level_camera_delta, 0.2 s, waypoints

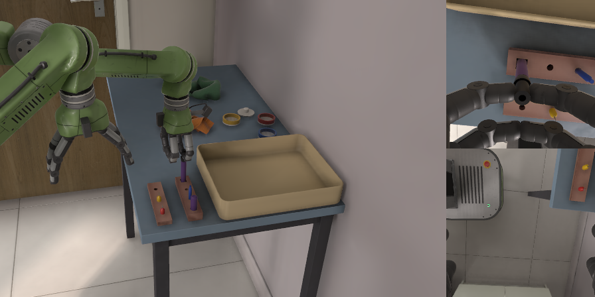R -236 555 819, 2 99 14, 91 -7 40, 126, tips 18 -74 147, 18 74 147, -18 74 147, -18 -74 147. L -85 693 1060, 0 100 0, 37 0 -93, 7, tips 18 12 130, 18 -11 130, -18 -6 129, -18 6 129. Base. Camera 789, 3 53 85, 100 -5 0

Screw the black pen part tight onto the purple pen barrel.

R501500500500500500500 L501499512499579500493t500486491i500522485m500520486r500480487 B501501500
